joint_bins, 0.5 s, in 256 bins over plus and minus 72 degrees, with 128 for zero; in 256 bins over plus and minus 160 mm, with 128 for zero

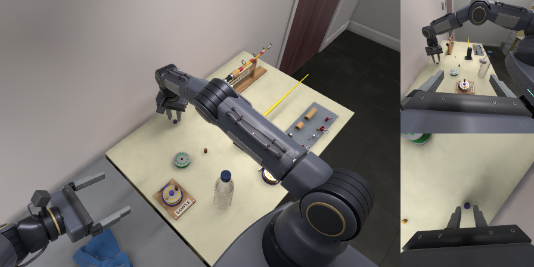R joints 3 85 -38 30 19 65 47, 674 -293 35, 0 0 -100, 87 49 0, 28. L joints 7 41 -8 99 54 74 42, 457 87 277, -8 -93 -35, -100 8 2, 110. Torso joints 540. Base. Camera 122 108 882, 41 -40 -82, -73 -69 -2

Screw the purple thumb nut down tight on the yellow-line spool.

131 132 128 123 128 128 129 66 128 128 128 128 128 128 128 255 128 128 128 128
